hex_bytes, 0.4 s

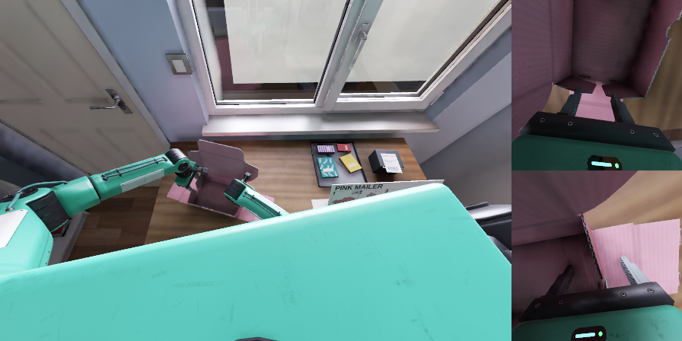R -67 849 319, 5 98 18, 96 0 -27, 90. L -296 781 377, 1 100 2, -30 2 -95, 56. Base. Head -12 60. Camera 865, 0 87 50, 100 0 0

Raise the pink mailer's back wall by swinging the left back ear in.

7FB7FD7777F2A3A7F7ACC7F37FA80B8008008007B4802804802800800
